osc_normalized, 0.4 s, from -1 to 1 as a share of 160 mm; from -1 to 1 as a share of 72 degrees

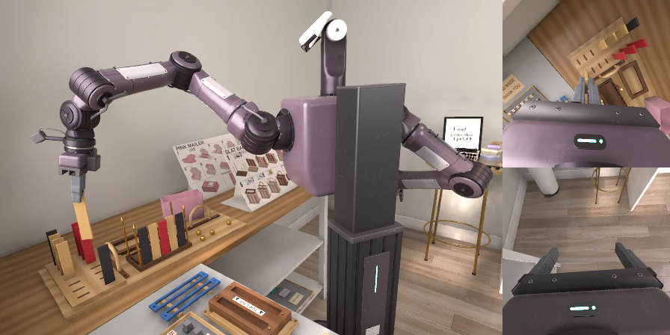R 323 -477 -5, 40 -55 -73, -81 -59 0, 110. L 86 717 289, 4 22 -97, 98 -18 0, 5. Base. Camera -721 499 542, 92 -28 -27, -31 -95 -6

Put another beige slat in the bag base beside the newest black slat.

[0.000, 0.000, 0.000, 0.000, 0.000, 0.000, -1.00, 0.231, -0.304, 0.038, -0.004, 0.002, -0.352, 1.00, 0.000, 0.000, 0.000]
